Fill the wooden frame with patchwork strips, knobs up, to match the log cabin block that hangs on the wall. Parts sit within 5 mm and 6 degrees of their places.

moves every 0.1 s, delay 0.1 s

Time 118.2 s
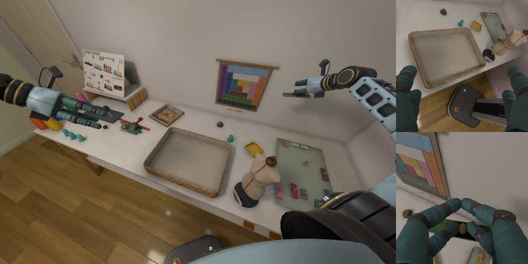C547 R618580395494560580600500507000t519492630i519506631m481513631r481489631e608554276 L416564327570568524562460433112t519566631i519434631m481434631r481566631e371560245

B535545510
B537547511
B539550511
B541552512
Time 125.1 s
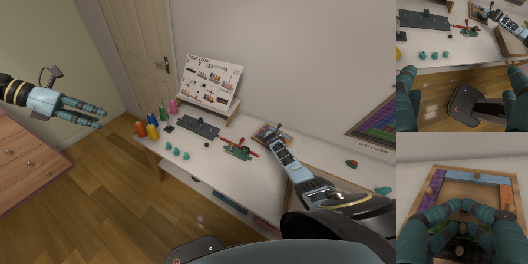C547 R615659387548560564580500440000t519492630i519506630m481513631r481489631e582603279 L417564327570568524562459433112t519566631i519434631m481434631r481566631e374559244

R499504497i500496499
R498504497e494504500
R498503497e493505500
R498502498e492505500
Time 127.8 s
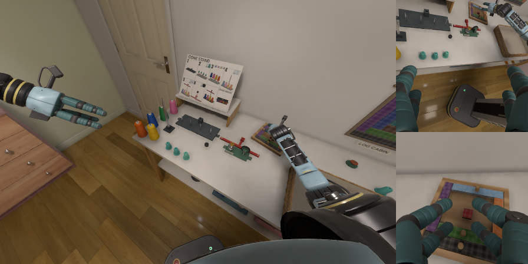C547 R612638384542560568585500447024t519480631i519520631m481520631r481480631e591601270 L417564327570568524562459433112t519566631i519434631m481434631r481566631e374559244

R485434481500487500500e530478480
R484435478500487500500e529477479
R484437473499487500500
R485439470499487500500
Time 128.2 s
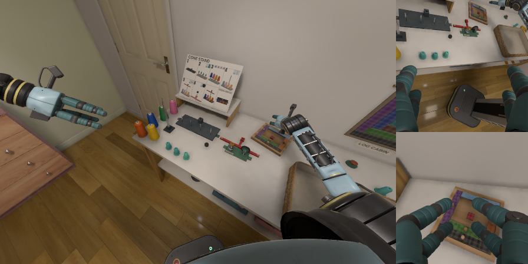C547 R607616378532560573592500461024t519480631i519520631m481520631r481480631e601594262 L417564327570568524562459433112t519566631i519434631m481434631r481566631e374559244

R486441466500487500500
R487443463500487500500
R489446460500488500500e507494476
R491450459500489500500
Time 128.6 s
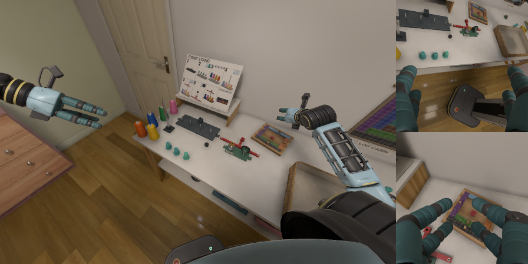C547 R602597366520560577597500475024t519480631i519520631m481520631r481480631e604591253 L417564327570568524562459433112t519566631i519434631m481434631r481566631e374559244

R494456462499491500500
R496464467499493500500
R498476478
R500488488500498500500
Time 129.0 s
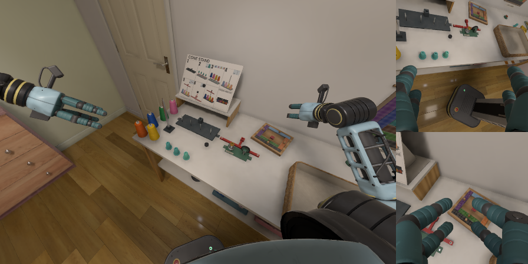C547 R599584355513561578599500484024t519480631i519520631m481520631r481480631e604591248 L417564327570568524562459433112t519566631i519434631m481434631r481566631e374559245

hold
R501499498
hold
hold
B499499500
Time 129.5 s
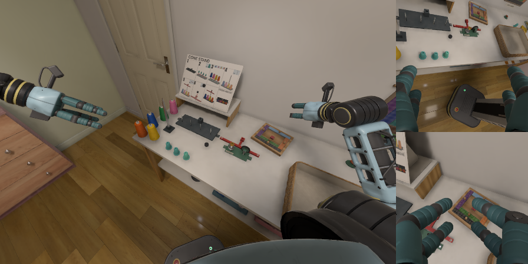C547 R599583354513561578599500485024t519480631i519520631m481520631r481480631e604591248 L417564327570568524562459433112t519566631i519434631m481434631r481566631e374559244

B496496498
B492491495
B488486493
B484481491
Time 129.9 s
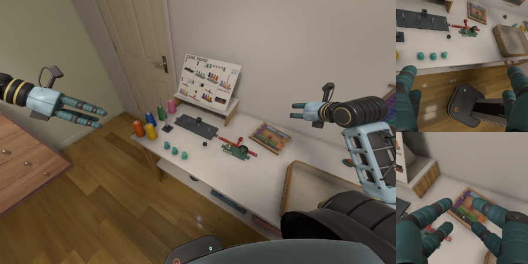C547 R600583354513561578599499484024t519480631i519520631m481520631r481480631e605592247 L417565327570567524562459433112t519566631i519434631m481434631r481566631e376559244

B479477488
B475474486
B472470484
B469466483
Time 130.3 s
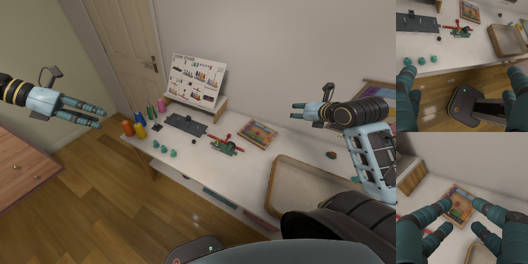C547 R600583354513561578599500484024t519480631i519520631m481520631r481480631e604592247 L417564327570568524562459433112t519566631i519434631m481434631r481566631e375559244

B466462481
B463459479
B460456477
B457454476
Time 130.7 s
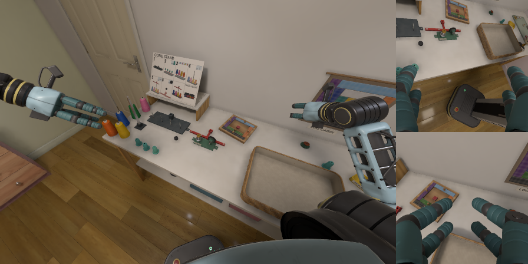C547 R600583354513561578599500484024t519480631i519520631m481520631r481480631e604591247 L417564327570568524562459433112t519566631i519434631m481434631r481566631e375559244

B455452475
B453451474
B452449473
B452448473
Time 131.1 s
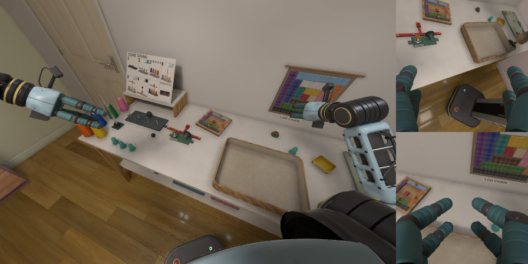C547 R600583354513561578599500484024t519480631i519520631m481520631r481480631e604592248 L417564327570568524562459433112t519566631i519434631m481434631r481566631e375559244

B451447473
B451447472
B451448472
B451448473
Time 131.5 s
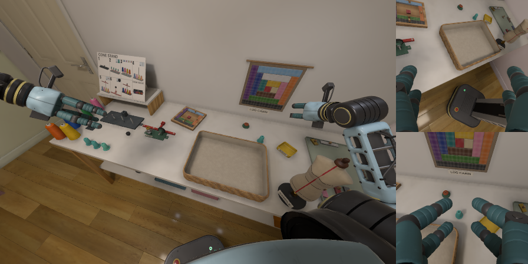C547 R599583354513561578599500484024t519480631i519520631m481520631r481480631e600591250 L417564327570568524562459433112t519566631i519434631m481434631r481566631e370559244

B452449474
B454451474
B456453475
B458454476
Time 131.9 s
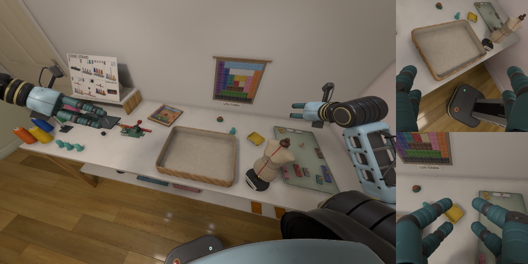C547 R599583354512561578599500484024t519480631i519520631m481520631r481480631e604591248 L417564327570568524562460433112t519566631i519434631m481434631r481566631e374559244

B460457478
B463460479
B466463481
B469466483
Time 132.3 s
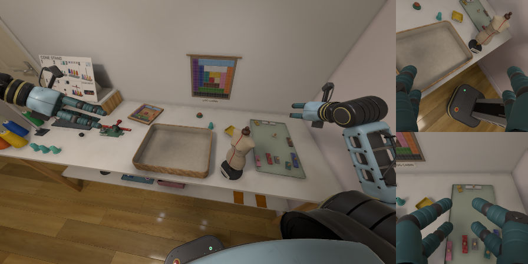C547 R599583354512561578599500484024t519480631i519520631m481520631r481480631e601591250 L417564327570568524562460433112t519566631i519434631m481434631r481566631e371559245

B473470485
B476474486
B480478488
B484482491
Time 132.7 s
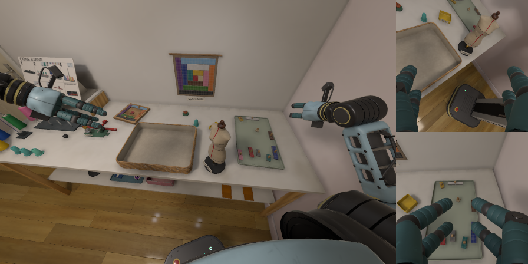C547 R599583354512561578599500484024t519480631i519520631m481520631r481480631e603591248 L417564327570568524562460433112t519566631i519434631m481434631r481566631e374559245

B489487494
B493492496
B497496498
hold
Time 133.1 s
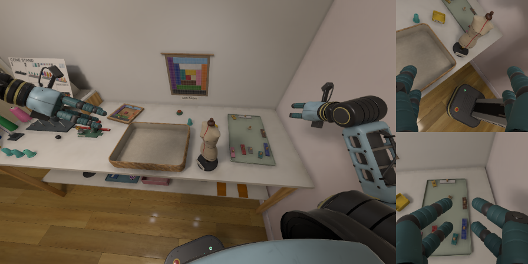C547 R599583354512561578599500484024t519480631i519520631m481520631r481480631e603591249 L416564327570568524562460433112t519566631i519434631m481434631r481566631e373560245

hold
hold
hold
R501510499500497500500
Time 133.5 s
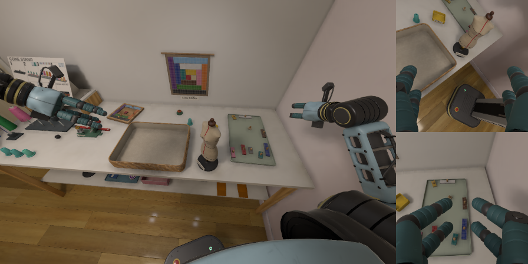C547 R599583354513561578599500484024t519480631i519520631m481520631r481480631e604591248 L417564327570568524562459433112t519566631i519434631m481434631r481566631e375559244

R501522502500494500500
R502537506500489500500
R502546508500485500500
R504554511500482500500e495505488
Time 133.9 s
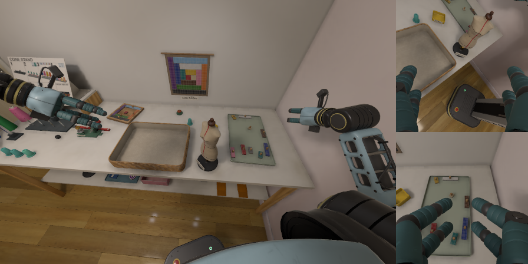C547 R600593356504561579600500495024t519480631i519520631m481520631r481480631e602594244 L417564327570568524562459433112t519566631i519434631m481434631r481566631e374559244

R504558513500479500500
R506559516500478500500
R506558517501477500500
R506558518501477500500
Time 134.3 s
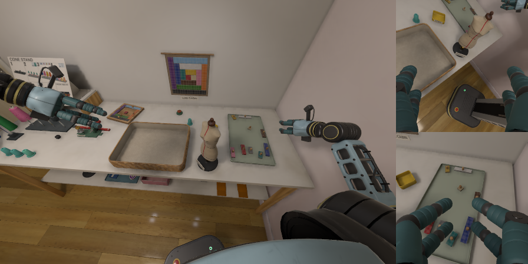C547 R601613362484561577598500521024t519480631i519520631m481520631r481480631e601595244 L417564327570568524562460433112t519566631i519434631m481434631r481566631e374560244

R506558518500477500500
R506559517500478500500
R506559516500478500500
R505557513500480500500
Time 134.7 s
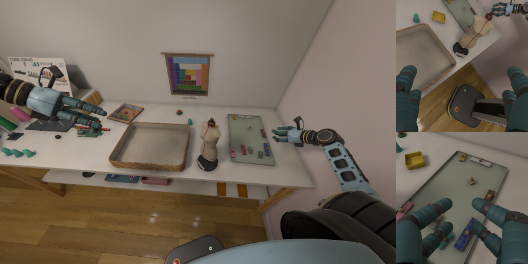C547 R602634368464561570589500546024t519480631i519520631m481520631r481480631e600596256 L417564327570568524562460433112t519566631i519434631m481434631r481566631e374559244

R504553510500482500500
R502546506500487499500
R501539503500491499500
R500531500500495499500
